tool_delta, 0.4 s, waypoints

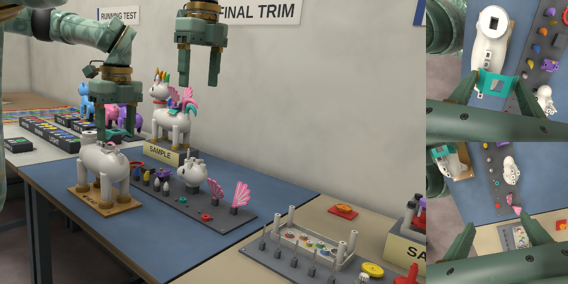R -26 53 700, 0 100 0, 68 0 74, 76. L -209 189 733, 0 100 1, 68 0 74, 64. Base. Camera 355, 2 25 97, 100 -8 0

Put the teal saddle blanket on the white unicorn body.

R500500500 L488478516501500500490 B500500500
